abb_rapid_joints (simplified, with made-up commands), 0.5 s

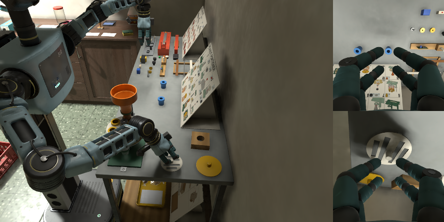R joints 66 48 -81 99 -124 58 124, 573 -164 913, 46 19 -87, -39 92 0, 23, tips 19 -20 131, 19 20 131, -19 19 131, -19 -19 131. L joints 120 80 -98 105 -79 109 116, 406 399 1146, 0 -1 -100, 1 100 -1, 15, tips 19 16 131, 19 -15 131, -19 -15 131, -19 15 131. Torso joints 738. Base. Camera 588 -749 1631, -5 77 -64, 100 6 0
T_ROB_R: MoveAbsJ [65.9,48.2,-80.9,99.3,-123.7,57.8,123.7], v10, fine, tool0;
T_ROB_R: g_MoveTo 23.2;
T_ROB_R: Set_thumb [18.7,-19.5,130.7];
T_ROB_R: Set_index [18.6,19.9,131.2];
T_ROB_R: Set_middle [-18.6,19.2,130.9];
T_ROB_R: Set_ring [-18.6,-18.9,130.7];
T_ROB_L: MoveAbsJ [120.3,80.3,-98.2,105.2,-78.9,109.2,116.0], v10, fine, tool0;
T_ROB_L: g_MoveTo 14.6;
T_ROB_L: Set_thumb [18.5,15.7,130.6];
T_ROB_L: Set_index [18.6,-15.2,130.8];
T_ROB_L: Set_middle [-18.6,-15.4,130.9];
T_ROB_L: Set_ring [-18.6,15.2,130.8];
Set_torso [738.5];
Set_base [0.0,0.0,0.0];

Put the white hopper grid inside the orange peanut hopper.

T_ROB_R: MoveAbsJ [63.7,44.2,-81.6,93.0,-125.7,54.5,123.2], v80, fine, tool0;
T_ROB_R: g_MoveTo 23.1;
T_ROB_R: Set_thumb [18.7,-19.7,130.8];
T_ROB_R: Set_index [18.6,19.4,131.7];
T_ROB_R: Set_ring [-18.6,-19.3,130.8];
T_ROB_L: MoveAbsJ [120.3,80.3,-98.1,105.2,-78.9,109.3,116.0], v10, fine, tool0;
T_ROB_L: Set_index [18.6,-15.7,130.9];
T_ROB_L: Set_middle [-18.6,-15.5,130.8];
T_ROB_L: Set_ring [-18.6,14.9,130.9];
